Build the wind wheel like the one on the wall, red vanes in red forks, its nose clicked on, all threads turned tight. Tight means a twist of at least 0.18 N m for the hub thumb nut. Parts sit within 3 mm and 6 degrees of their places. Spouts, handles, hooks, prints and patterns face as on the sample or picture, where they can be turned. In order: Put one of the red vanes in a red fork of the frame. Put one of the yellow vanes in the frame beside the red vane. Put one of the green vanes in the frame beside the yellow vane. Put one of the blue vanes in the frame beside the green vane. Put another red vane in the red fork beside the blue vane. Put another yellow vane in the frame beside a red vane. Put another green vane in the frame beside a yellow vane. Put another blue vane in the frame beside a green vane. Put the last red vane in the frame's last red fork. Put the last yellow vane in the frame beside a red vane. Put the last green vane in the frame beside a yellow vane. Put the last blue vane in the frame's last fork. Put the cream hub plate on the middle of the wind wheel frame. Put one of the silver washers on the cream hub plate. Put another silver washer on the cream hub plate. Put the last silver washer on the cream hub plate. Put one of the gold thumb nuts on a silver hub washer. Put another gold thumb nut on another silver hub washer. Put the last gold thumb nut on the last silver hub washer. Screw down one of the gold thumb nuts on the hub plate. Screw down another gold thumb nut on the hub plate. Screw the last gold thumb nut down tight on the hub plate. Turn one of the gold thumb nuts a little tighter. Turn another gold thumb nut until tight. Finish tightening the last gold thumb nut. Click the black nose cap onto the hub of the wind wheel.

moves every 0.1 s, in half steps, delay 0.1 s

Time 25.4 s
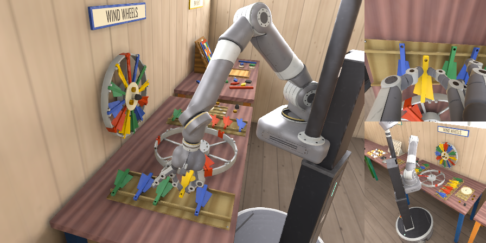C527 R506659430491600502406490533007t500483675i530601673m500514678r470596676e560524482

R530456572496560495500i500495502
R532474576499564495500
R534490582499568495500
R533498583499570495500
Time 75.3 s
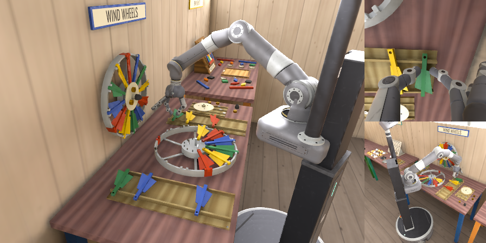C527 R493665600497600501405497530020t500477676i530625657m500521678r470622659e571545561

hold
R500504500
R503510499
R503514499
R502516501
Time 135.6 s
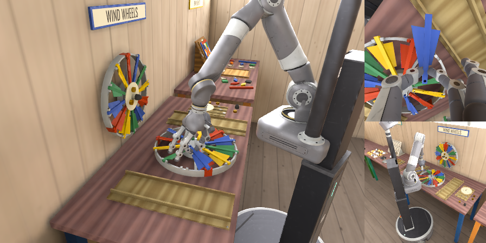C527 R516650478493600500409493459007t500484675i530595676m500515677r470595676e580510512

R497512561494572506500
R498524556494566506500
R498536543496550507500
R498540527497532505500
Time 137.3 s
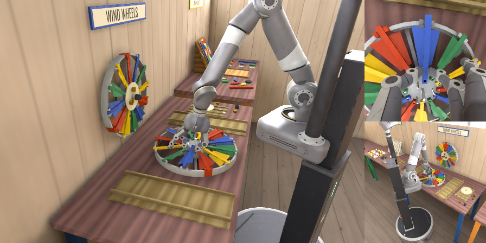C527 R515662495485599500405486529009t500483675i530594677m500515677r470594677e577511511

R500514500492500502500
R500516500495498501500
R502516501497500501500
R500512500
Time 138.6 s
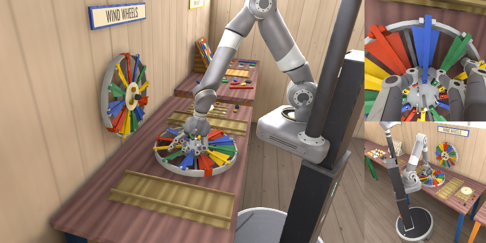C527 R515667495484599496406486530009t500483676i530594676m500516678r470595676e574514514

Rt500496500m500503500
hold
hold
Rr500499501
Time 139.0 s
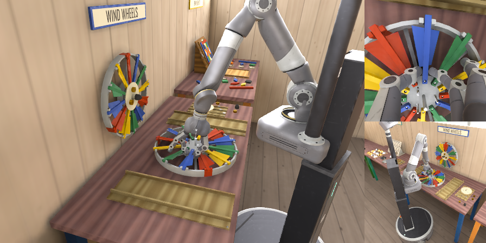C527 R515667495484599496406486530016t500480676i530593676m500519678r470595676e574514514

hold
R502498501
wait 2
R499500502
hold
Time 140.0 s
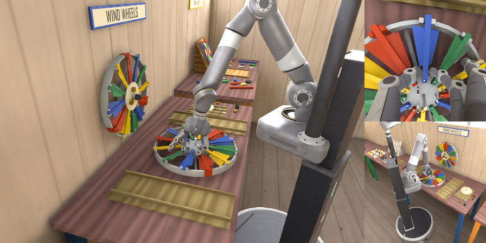C527 R515666495484599496406486530020t500477676i530596675m500521678r470596676e575513514

R503454515498502499500i500516490m500506500r500522485
R506444533498504499500i500513491r500515489
R509446556499506497500i500511492r500509493
R515456575499508497500i500508494r500505496
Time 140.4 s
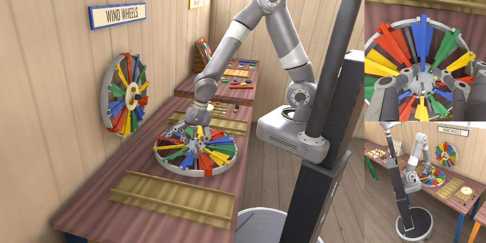C527 R516654503485599496406487533034t500470676i530618662m500528678r470622660e586508519

R515474591498512496500i500506495
R516490601499514495500e526500543
R515498603500512496500r500501499e519506543
R517500604500512496500
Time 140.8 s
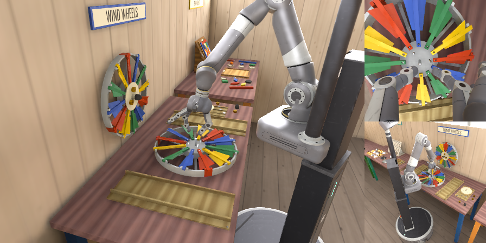C527 R519650521487599496409489540034t500470676i530624657m500528678r470624658e593507525

R519500603500514496500
R517500604500514496500
R516500606500514496500
R517500604499512497500
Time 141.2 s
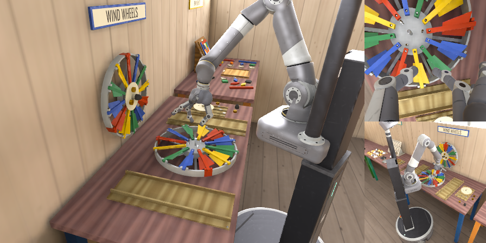C527 R524650547490599497414493551034t500470676i530624657m500528678r470624657e597509535

R519500603499512497500
R518500605502514497500
R517500604502514497500
R517500604502512497500
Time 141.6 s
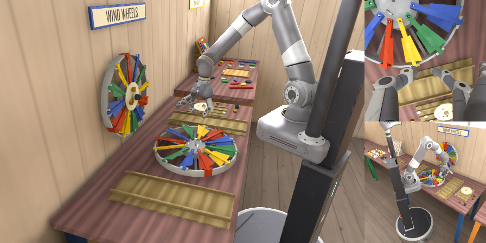C527 R528650568491600497419495558034t500470676i530624657m500528678r470624657e599512542

R518500605502512497500
R517500604500514496500
R517500604500514496500
R517500604502514497500e505530544
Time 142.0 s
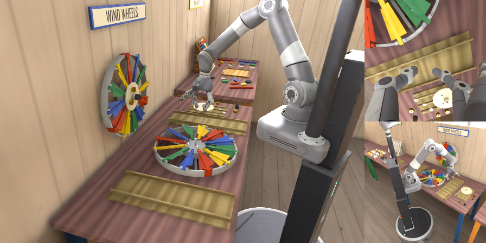C527 R532650591494600497425497566034t500470676i530624657m500528678r470624657e599517551

R517500602502512497500e503532543
R517500602501512498500
R515500603501512498500
R517502604502514497500
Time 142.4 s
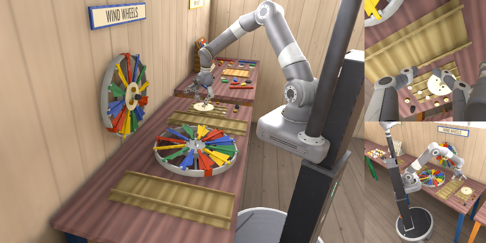C527 R536650614496600498432499573034t500470676i530624657m500528678r470624657e600525561

R517504602502514497500
R517510599504512498500
R515524591504510498500
R511540578502510497500
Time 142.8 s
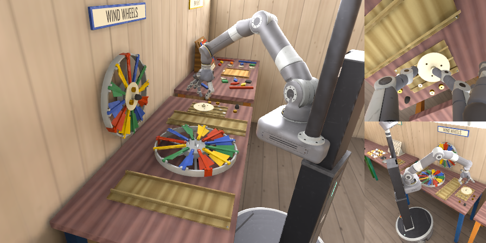C527 R540652637499600499439500579034t500470676i530624657m500528678r470624657e598535570

R508550555503508499500
R504550533503504499500
R503538515
R500526504502500501500
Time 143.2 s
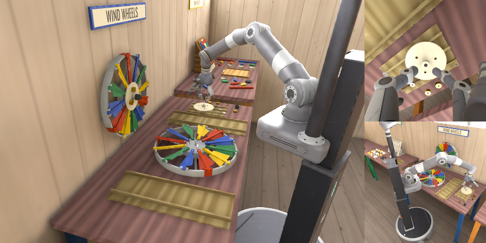C527 R542662648500600499443501582034t500470676i530624657m500528678r470624657e594548577

hold
R501502498
hold
hold
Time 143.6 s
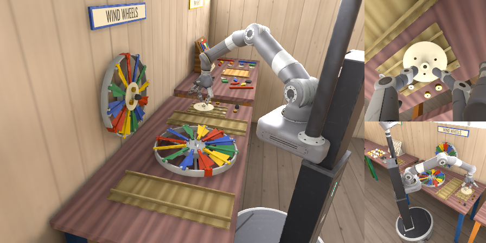C527 R542665648500600500443500582034t500470676i530624657m500528678r470624657e594550578

hold
R498506499
R498514499
R498520499
R500522500
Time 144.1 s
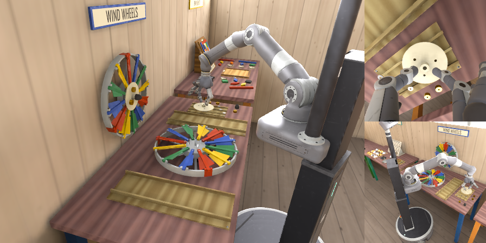C527 R541667648500600500443500582034t500470676i530624657m500528678r470624657e594551578

R500520500
R500516500
hold
R501502498
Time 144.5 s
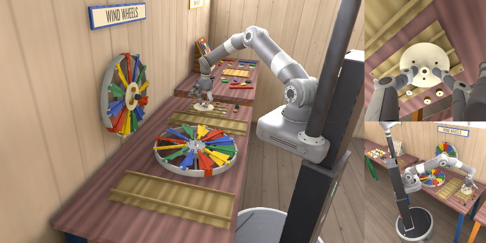C527 R541671648500600500443500582034t500470676i530624657m500528678r470624657e593553579

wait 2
Rt500504500m500496500
Rt500505500
Rt500505500m500496500
Rt500505500m500496500
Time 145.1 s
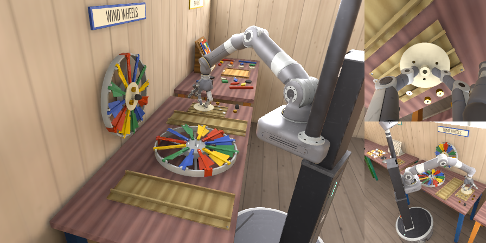C527 R541671648500600500443500582028t500474676i530624657m500525678r470624657e593553579

Rt500505500m500496500
Rt500501500m500496500
Rt500499500m500499500
Rt500507498i500498502m500490497r500498502
Rt500515495i500494505m500480492r500493506
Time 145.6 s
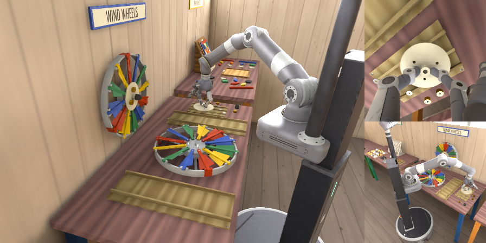C527 R541671648500600500443500582022t500476676i530624657m500522678r470624657e593553579

Rt500520492i500493506m500473488r500493506
Ri500492506r500492506
Rt500519492i500492506m500472487r500492506
Ri500492506m500472488r500492506
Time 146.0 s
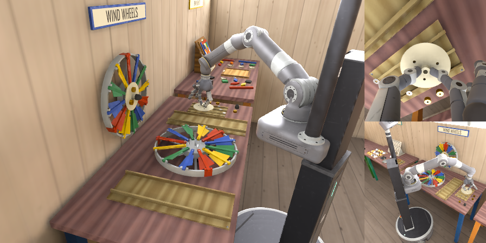C527 R541671648500600500443500582018t500479675i530616664m500520677r470616664e593553579

Ri500492505r500492505
R500494500i500492505r500492505
R500484500i500492505r500492505
R499472497i500492505r500492505
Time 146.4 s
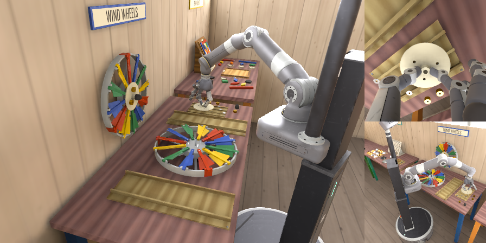C527 R541670648500600500443500582018t500479675i530606670m500520678r470606670e593553579

R499456490i500492504r500492504
R496440479e513458482
R493432459500498500500i500495502
R493430440i500496502r500497501
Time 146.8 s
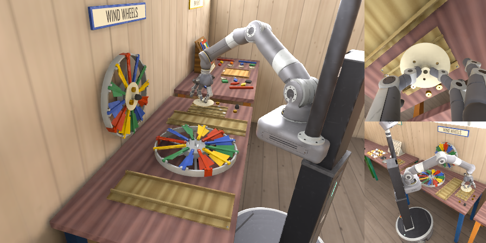C527 R541660644500600500443500582018t500479675i530598675m500520678r470597675e595547577

R490440425500498500500
R488454417498498499500
R485474409498496499500
R485488401
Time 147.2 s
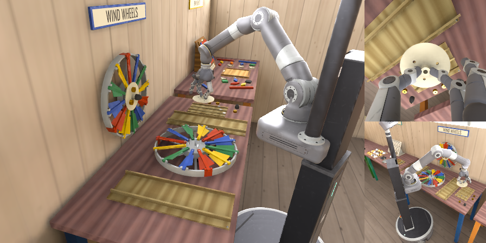C527 R538648628500600500441499581018t500479675i530594677m500520678r470595676e597531566

R485496397498498499500
R485498397498496499500
R483498396
R484498394498498499500
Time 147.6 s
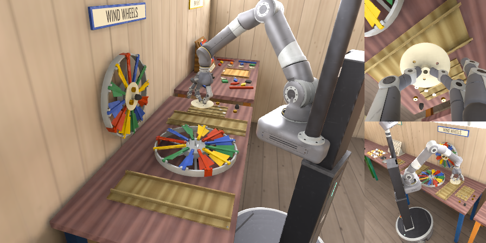C527 R535648605500600500439500580018t500479675i530594677m500520678r470595676e597521555

R486498395498496499500
R485498397e500476461
R484498399500496500500
R485498397
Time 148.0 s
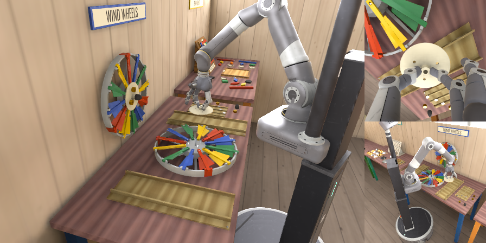C527 R531648581500600500438500578018t500479675i530594677m500520678r470595676e596514545

R484498394498496499500
R485500397
R484500399500498500500
R485498397499496502500
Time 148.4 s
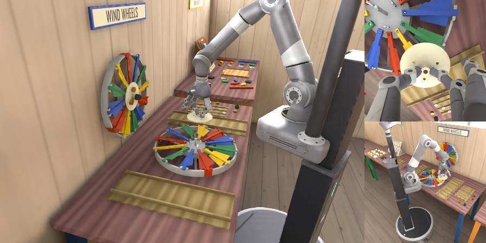C527 R527648558500600501436500577018t500479675i530594677m500520678r470595676e594510535

R485496397
R484498399498498499500
R485500397498496499500
R484502399
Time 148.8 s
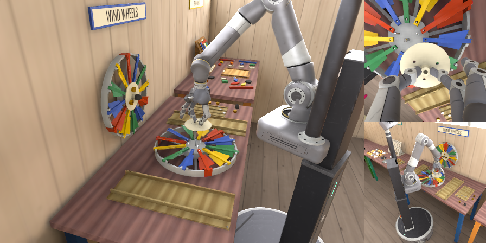C527 R524648535500600500434500575018t500479675i530594677m500520678r470595676e592507526

R487506410500496500500
R491512428
R494518455
R498520480
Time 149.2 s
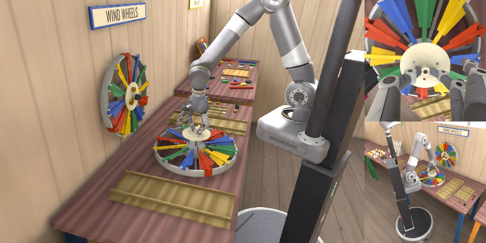C527 R521650517500600501432499574018t500479675i530594677m500520678r470595676e588507520

R500512496
hold
hold
R500498500
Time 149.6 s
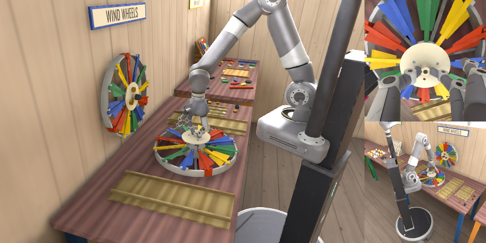C527 R521652515500600500432500574018t500479675i530594677m500520678r470595676e585508520

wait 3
R500502500499498502500
R500506500501496503500
R501510498503494502500
R501512498
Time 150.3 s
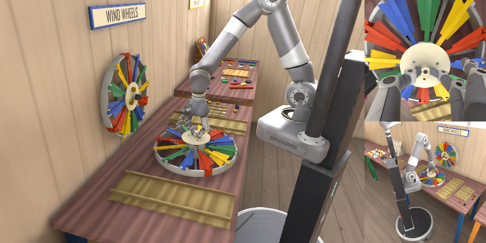C527 R521653515499600500431499573018t500479675i530594677m500520678r470595676e585509520

R501514498e492506509
R500514500
R500516500
R500516500
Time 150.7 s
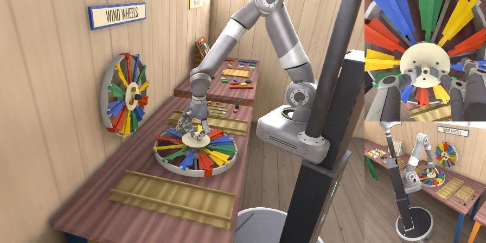C527 R521657515499600501430498571018t500479675i530594677m500520678r470595676e582510521

R500518500
R500516500
R500512500
R502510501
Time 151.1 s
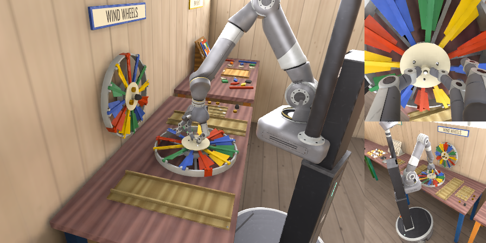C527 R521660515499600501430498571018t500479675i530594677m500520678r470595676e580512522

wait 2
Rt500513495m500478491
Rt500505499m500492498
Rt500499500m500501500
R500498500t500498500m500502500
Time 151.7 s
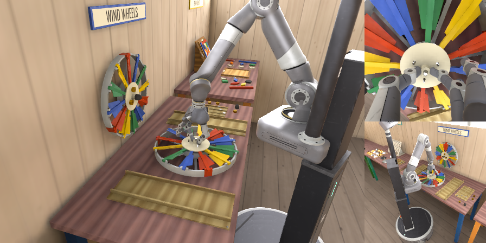C527 R521661515499600502430498571020t500478676i530594677m500521678r470595676e579512522

Rt500497500m500503500
Rt500496500m500503500
Rt500494500i500515492m500504500r500514493
Ri500520489r500520489
Ri500520488r500522486
R500498500t500496500i500516489m500503500r500515489
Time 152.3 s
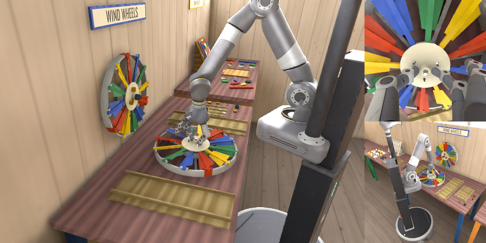C527 R521661515499600502430498571031t500472676i530606671m500526678r470607671e579512522

R500490500t500494500i500511491m500506500r500510492
R500480500i500507494r500506495
R502472501i500504496r500504497
R502466501
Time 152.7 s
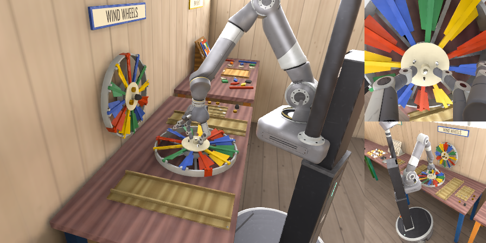C527 R521659515499600502430498571041t500467676i530622659m500531678r470622659e581511522

R500470500r500501499
R498476499i500501499
R500488500
hold
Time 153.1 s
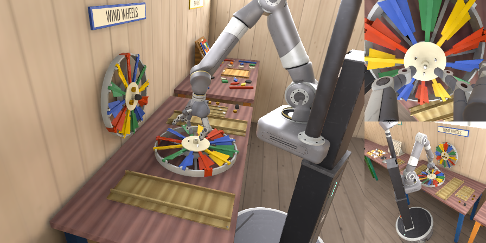C527 R521653515498600502430498571044t500465676i530624657m500532678r470624658e586508520

hold
hold
Rt500497501m500503501
Rt500483505m500517504
Rt500462505m500537504
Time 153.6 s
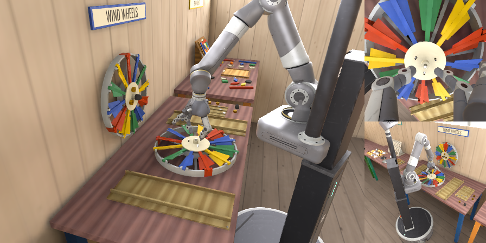C527 R521652515499600502430498571053t500461677i530624657m500537680r470624657e586508520

Rt500450500m500547500
Rt500460497m500541496
Rm500524495
Rt500486495
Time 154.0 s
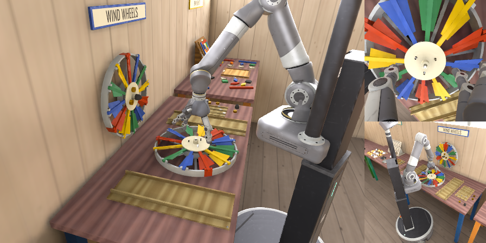C527 R521652515499600502430498571145t500416679i530624657m500585680r470624657e586508520

Rt500492497
Rt500496498
R506500513499508502500t500507499m500492500
R517500535499524502500t500512500m500488500
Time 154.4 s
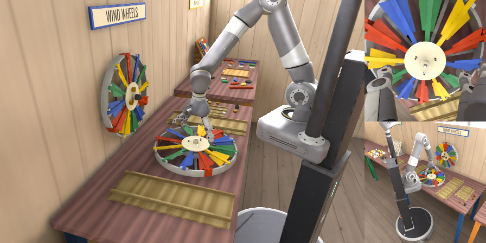C527 R521652515498600501430498572152t500408676i530624657m500590678r470624657e586508520

R530500561500540500500t500511499m500489499
R539500580498554499500t500509499m500490499
R542500591497562501500t500508500m500489500
R546500598499566502500t500507500m500488500
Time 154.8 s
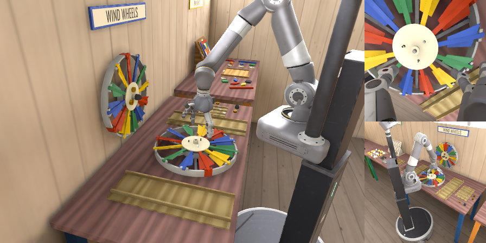C527 R528652530498600501459499591129t500422676i530624657m500574678r470624657e590507522

R547500596500566500500t500506500m500488500
R545500595500566500500t500507500m500488500
R544500597500566500500t500507499m500488500
R545498595498564499500t500508499m500488500
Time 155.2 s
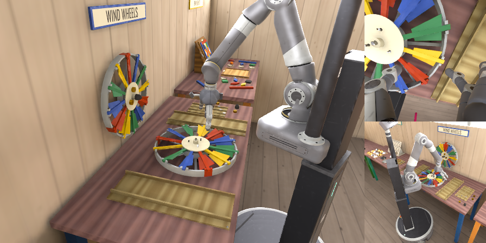C527 R538652552498600501510499600107t500430676i530624657m500559678r470624657e595506525

R545500595498564499500t500508500m500488499
R545500595501564498500t500509500m500488493e508508530
R545500595501566498500t500510500m500488488
R546500598500566500500t500510500m500487484
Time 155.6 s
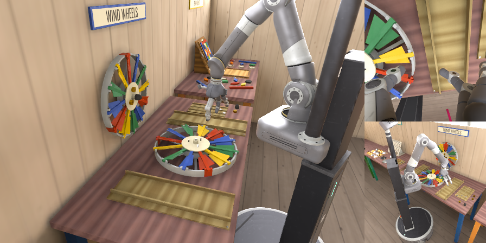C527 R548652573499600500557500582081t500439676i530624657m500543674r470624657e598507531

R545500595500564500500t500510500m500489489
R545500595501564498500t500509498m500490494
R545500595501566498500t500512490m500491498
R545502595501564498500t500512486m500494499
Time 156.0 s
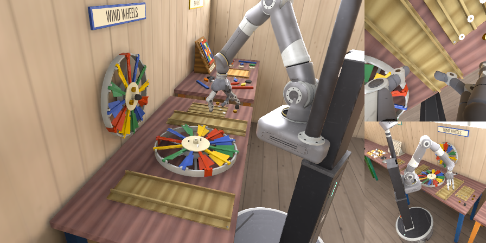C527 R559652594499600500590501543056t500450675i530624657m500529660r470624657e598510539

R544510592501562498500t500512485m500495500
R541524586500558500500t500511490m500496500
R536542578502552501500t500508495
R532560569503546499500t500506498e488548558
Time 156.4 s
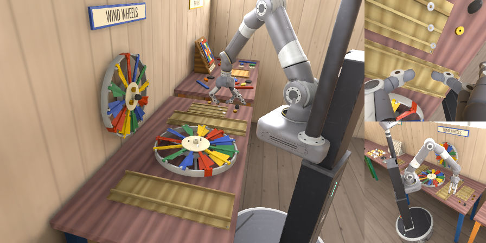C527 R568656614500600499600500497033t500466658i530624657m500523660r470624657e596516548

R526564554501538498500t500505500
R516558537502526501500t500506501
R509544521502514501500t500504500i500499501m500498499r500499501
R503530506t500506498i500496504m500492496r500495504
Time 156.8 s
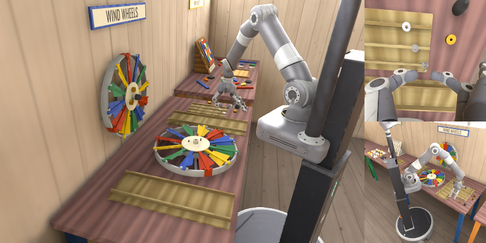C527 R574670625500600499596500471026t500473658i530624657m500522660r470624657e593527560

R500518500t500501500i500500501m500498500r500501500
Rt500504499i500497503m500494498r500497503
Rt500501501i500502498m500504502r500503498
hold
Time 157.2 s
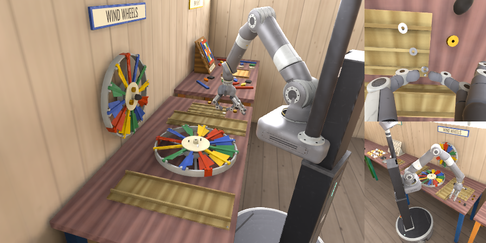C527 R574673625500600499595500470017t500476657i530622660m500516658r470623659e592530562

R500500500m500505502
Ri500504496r500501499
hold
hold
R500506500i500504496r500502498
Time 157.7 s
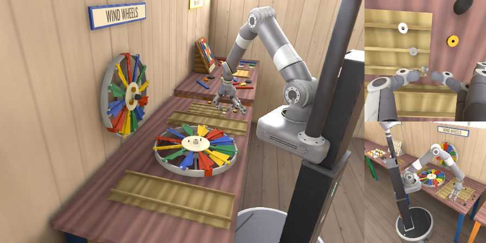C527 R574673625500600500596500470022t500476658i530622660m500521660r470623658e592530562

R500512500i500503497
R500516500
R501518498
R501516498
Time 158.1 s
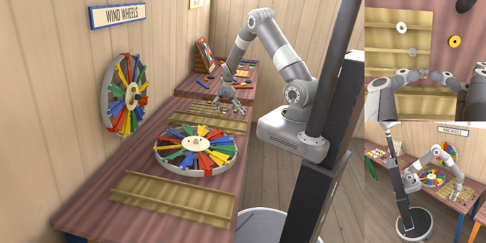C527 R574676625500600499596500471022t500476658i530621660m500521660r470623659e592531563

R500512500i500503497
hold
R500502500
Rt500504500i500504496m500496500r500502498
Rm500495500
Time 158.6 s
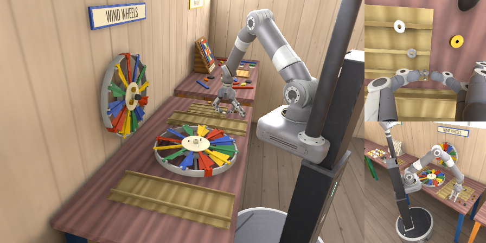C527 R574678625500600500596500470022t500477657i530620661m500521660r470623659e591533564

R500502500501500498500t500504500m500495500
Rt500503501m500495500
Rt500503501m500495500
Rt500503501m500500499
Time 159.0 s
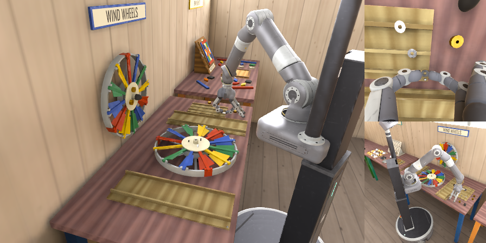C527 R574678625500600500596500470013t500480657i530619662m500516660r470622659e591533564

Rt500504500m500500499
Rt500500499m500497498r500502498
Rt500501499i500501499m500493498r500499501
Rt500500499i500497502r500495504
